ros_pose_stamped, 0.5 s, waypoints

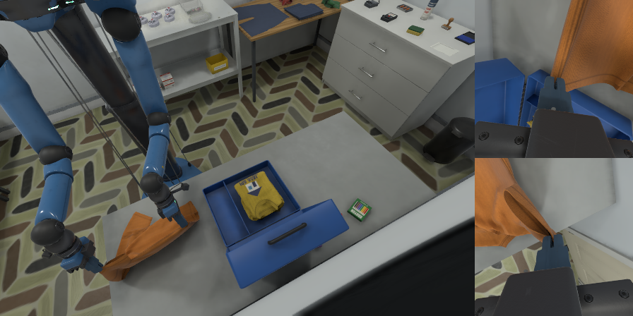R 673 -138 1007, 37 10 -92, 93 -3 37, 2. L 603 177 972, 44 17 -88, -86 -20 -47, 2. Base. Camera 938 368 1823, -54 11 -83, 30 95 -8
right_pose: {position: {x: 0.6733, y: -0.1377, z: 1.0073}, orientation: {x: 0.698, y: 0.689, z: 0.169, w: 0.098}}
right_gripper: {position: 0.0021}
left_pose: {position: {x: 0.6028, y: 0.1773, z: 0.9723}, orientation: {x: -0.763, y: 0.598, z: -0.125, w: 0.211}}
left_gripper: {position: 0.0018}
base: {forward: 0.0000, left: 0.0000, turn_left: 0.000}

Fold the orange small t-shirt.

right_pose: {position: {x: 0.6798, y: -0.1331, z: 1.0008}, orientation: {x: 0.698, y: 0.689, z: 0.170, w: 0.098}}
right_gripper: {position: 0.0000}
left_pose: {position: {x: 0.6123, y: 0.1828, z: 0.9626}, orientation: {x: -0.762, y: 0.598, z: -0.126, w: 0.212}}
left_gripper: {position: 0.0000}
base: {forward: -0.0002, left: 0.0000, turn_left: 0.000}
